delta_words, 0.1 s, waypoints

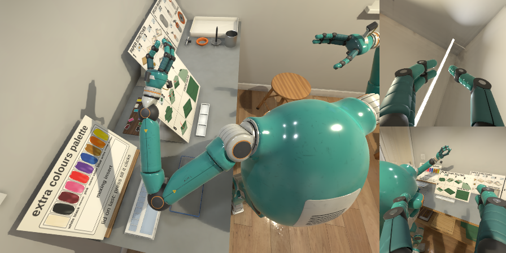R 501 458 610, -98 11 -16, -17 -12 98, 126, tips 0 -75 146, 12 74 147, -12 74 147. L -117 352 553, 25 -58 78, -83 29 48, 22, tips 0 20 145, 12 -19 146, -12 -19 146. Base. Camera 847, -6 84 54, 100 7 0

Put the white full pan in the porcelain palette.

R down 1 tipaway 0 L left 178 down 96 near 3 tipnear 12 cw 4 tipright 81 open 1t500500500i500500500m500500500 B500499500
